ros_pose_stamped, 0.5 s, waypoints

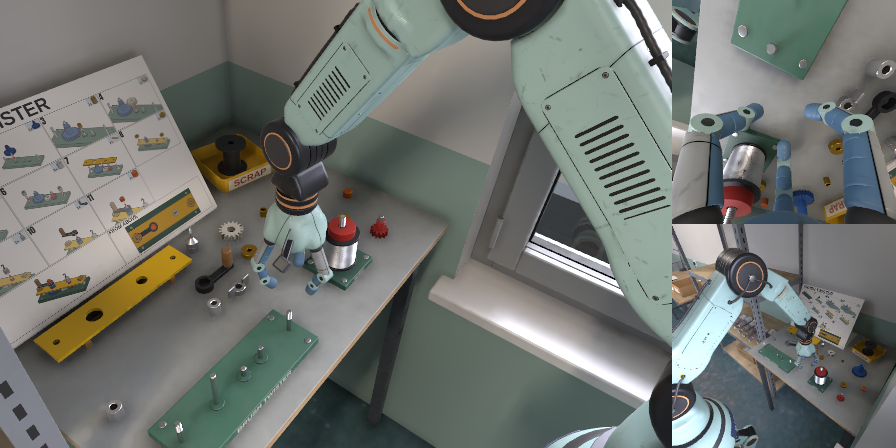R 482 71 50, 1 0 -100, 97 22 1, 54, tips 0 -35 147, 30 18 147, -30 17 146. Base. Camera 24 407 660, 56 -51 -66, -62 -78 7
pose: {position: {x: 0.4822, y: 0.0711, z: 0.0502}, orientation: {x: 0.623, y: 0.782, z: 0.004, w: 0.001}}
gripper: {position: 0.0535}
thumb: {thumb_x: 0.0000, thumb_y: -0.0349, thumb_z: 0.1465}
index: {index_x: 0.0299, index_y: 0.0179, index_z: 0.1469}
middle: {middle_x: -0.0299, middle_y: 0.0173, middle_z: 0.1464}
base: {forward: 0.0000, left: 0.0000, turn_left: 0.000}

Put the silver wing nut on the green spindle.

pose: {position: {x: 0.5387, y: 0.1398, z: 0.0512}, orientation: {x: 0.593, y: 0.805, z: 0.004, w: 0.000}}
gripper: {position: 0.0533}
thumb: {thumb_x: 0.0000, thumb_y: -0.0349, thumb_z: 0.1466}
index: {index_x: 0.0298, index_y: 0.0179, index_z: 0.1470}
middle: {middle_x: -0.0300, middle_y: 0.0172, middle_z: 0.1463}
